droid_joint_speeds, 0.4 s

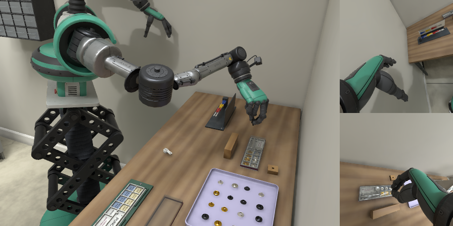R joints 70 60 -60 88 39 -100 96, 553 -458 138, 1 -1 -100, 22 -98 1, 4, tips 15 37 123, 24 53 125, 5 59 125, -10 42 56, -22 42 51. L joints 1 117 24 132 101 -52 36, 421 201 306, 0 1 -100, -94 34 0, 96, tips 15 12 123, 21 -106 124, 4 -106 125, -13 -107 122, -28 -104 102. Torso joints 241. Base. Camera -6 -1142 597, 30 83 -46, 94 -35 -1

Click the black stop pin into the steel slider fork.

[0.03, -0.31, -0.07, 0.29, -0.02, -0.38, 0.39, 1.00, 0.000, 0.000, 0.000, 0.000, 0.000, 0.000, 0.000, 0.000, 0.000, 0.001, 0.004, -0.003, 0.000, 0.000, 0.000, 0.00, 0.00, 0.00, 0.00, 0.00, 0.00, 0.00, 0.00, 0.000, 0.000, 0.000, 0.000, 0.000, 0.000, 0.000, 0.000, 0.000, 0.000, 0.000, 0.000, 0.000, 0.000, 0.000, 0.000, 0.000, 0.000, 0.000]
